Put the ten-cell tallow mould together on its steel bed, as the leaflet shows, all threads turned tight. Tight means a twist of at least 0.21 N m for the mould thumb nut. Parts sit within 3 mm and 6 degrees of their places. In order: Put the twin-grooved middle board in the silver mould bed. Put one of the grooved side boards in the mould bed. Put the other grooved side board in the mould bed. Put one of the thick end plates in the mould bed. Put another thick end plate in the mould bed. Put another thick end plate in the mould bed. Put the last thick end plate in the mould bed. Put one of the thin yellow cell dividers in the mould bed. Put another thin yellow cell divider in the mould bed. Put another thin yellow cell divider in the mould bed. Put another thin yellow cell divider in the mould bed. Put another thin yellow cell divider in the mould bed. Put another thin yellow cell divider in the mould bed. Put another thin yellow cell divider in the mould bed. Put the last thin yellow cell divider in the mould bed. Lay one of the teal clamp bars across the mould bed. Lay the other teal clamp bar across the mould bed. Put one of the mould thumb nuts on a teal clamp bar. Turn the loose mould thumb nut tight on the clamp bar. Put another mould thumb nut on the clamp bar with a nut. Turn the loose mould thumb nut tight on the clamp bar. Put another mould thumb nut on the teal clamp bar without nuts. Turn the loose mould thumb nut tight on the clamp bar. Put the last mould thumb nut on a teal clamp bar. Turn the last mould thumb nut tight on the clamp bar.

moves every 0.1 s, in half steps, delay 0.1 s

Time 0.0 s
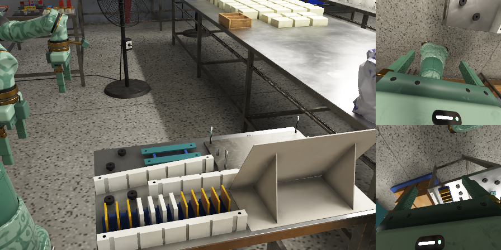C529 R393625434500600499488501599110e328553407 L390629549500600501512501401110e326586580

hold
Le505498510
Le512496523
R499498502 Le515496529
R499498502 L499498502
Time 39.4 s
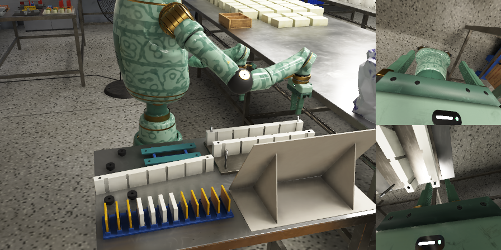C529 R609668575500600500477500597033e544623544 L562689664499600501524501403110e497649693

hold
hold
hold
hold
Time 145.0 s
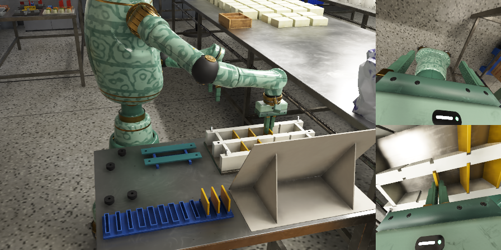C529 R577681553500600500403500477005e512607528 L532689662500600501523501403110e469649692

R498514499
R498514499500500500510
hold
hold
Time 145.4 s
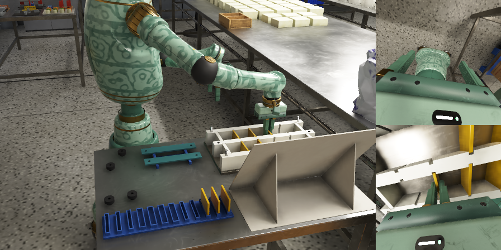C529 R577684553501600498403500477015e512608529 L532689662500600501523501403110e469649692

R499496502
R499492502
R500472500
R498450499
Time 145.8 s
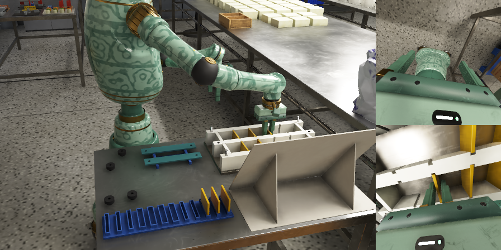C529 R577684553501600499403501477015e512608529 L532688662500600501523501403110e469649692

R491432489
R478430476
R458452451
R437480426502500501500
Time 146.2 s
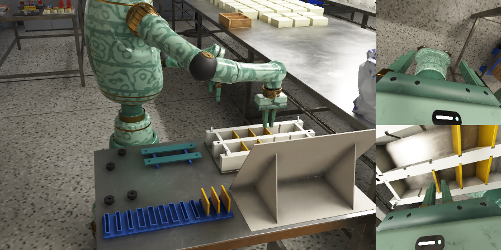C529 R575671551501600499403501477015e510602523 L532689662500600501523501403110e469649692

R423494411
R418498404
R417500403
R417500403
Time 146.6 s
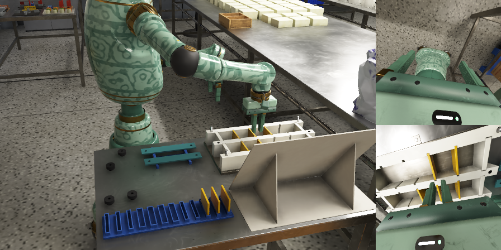C529 R560669532501600499403501477015e494593510 L532688662500600501523501403110e469649692

R417498403
R418498404
R420500403
R424500398
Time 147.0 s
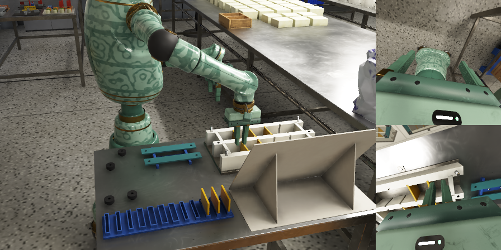C529 R541669511501600499403501477015e479578503 L532688662500600501523501403110e469649692

R428498397e459464496
R433498396e466480497
R437498392
R443500388
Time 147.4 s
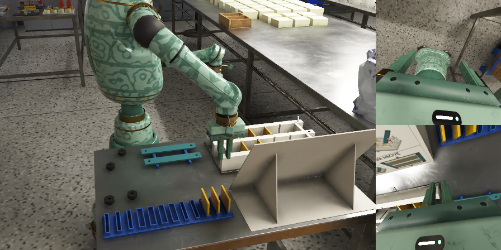C529 R526669488501600499403501477015e470569502 L532688662500600501523501403110e469649692

R449498393
R454500403
R464510422
R474520444
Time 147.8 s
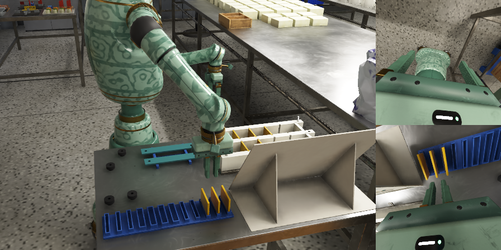C529 R514669464501600500403501477015e469571502 L532688662500600501523501403110e469649692

R486528467
R495530488
R498518499
hold
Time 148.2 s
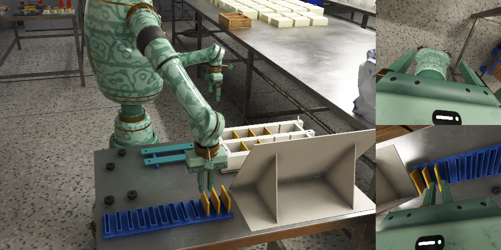C529 R510674456501600500403501477015e473577502 L532689662500600501523501403110e469649692

hold
hold
hold
R499514502
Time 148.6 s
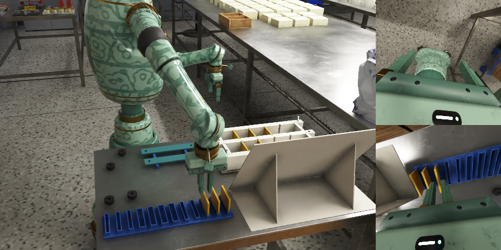C529 R510675456501600499403501477015e473577502 L532689662500600501523501403110e469649692

R499528504
R500534503
R500534500
R500528500499498502500
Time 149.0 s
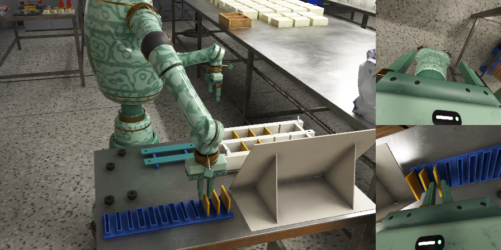C529 R510681456501600499403500477015e475581502 L532688662500600501523501403110e469649692

R499522502
R499512502500500500500
R498502499500500500485
hold
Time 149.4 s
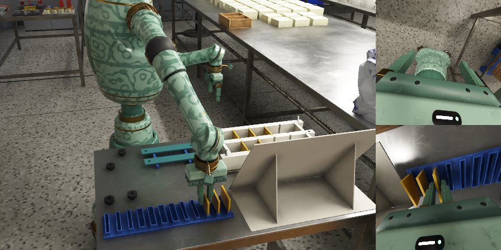C529 R510685456500600499403500477015e478585503 L532689662500600501523501403110e469649692

hold
hold
R500494500
R499474502
R499450502
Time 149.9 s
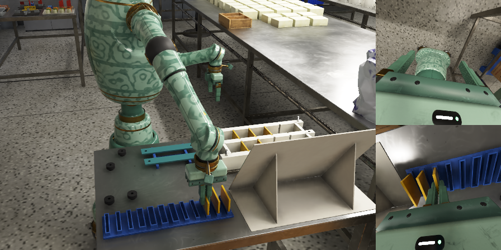C529 R510685456500600499403500476005e478584503 L532689662500600501523501403110e469649692

R499428502
R502416504
R509422523e457450498
R518436547
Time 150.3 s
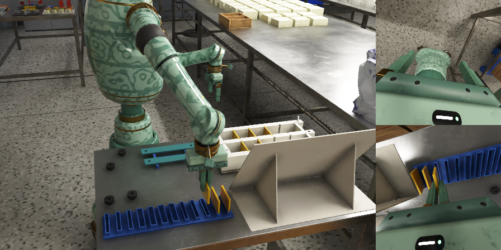C529 R510670457500600498403500476005e471574502 L532688662500600501523501403110e469649692

R530462578
R541488606
R551500617
R556500616503502500500
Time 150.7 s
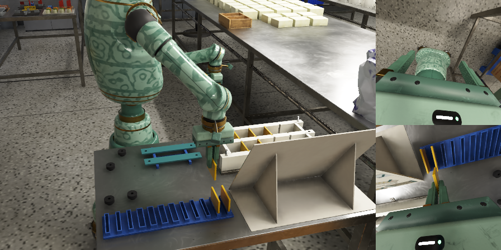C529 R517662473500600498403500476005e465565502 L532689662500600501523501403110e469649692

R564500610
R574500602
R586500594
R593500585
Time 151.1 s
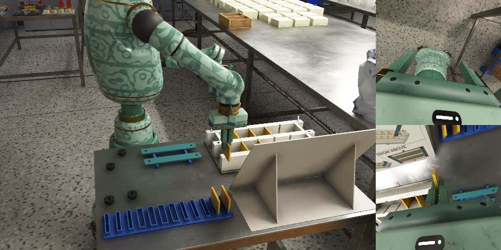C529 R531662497500600499403500477005e471567502 L532688662500600501523501403110e469649692

R600500577
R605500571
R607500565e581588535
R606500564
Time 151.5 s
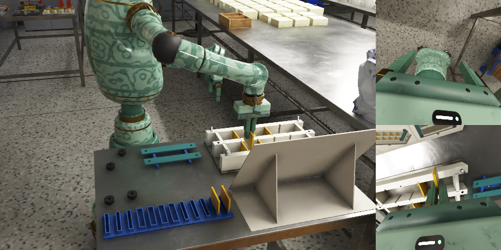C529 R553662514500600500403500477005e485584505 L532688662500600501523501403110e469649692

R600498561
R585502554
R567512541
R549524529
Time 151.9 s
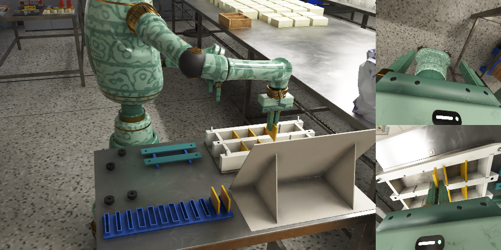C529 R575662528499600500403499478005e504598517 L532689662500600501523501403110e469649692

R527532515
R510532503
R501520498
hold
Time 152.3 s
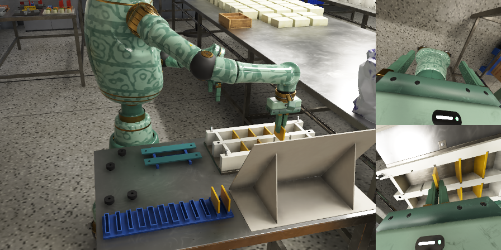C529 R582668532500600500403500478005e511602524 L532689662500600501523501403110e469649692

hold
hold
hold
R498504499498500499500
R500510497
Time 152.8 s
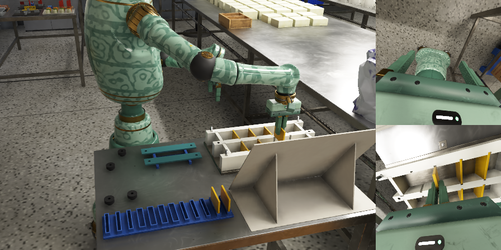C529 R582669532500600500403500477005e511603524 L532689662500600501523501403110e469649692

R498514499
R500514500
R500508500
hold
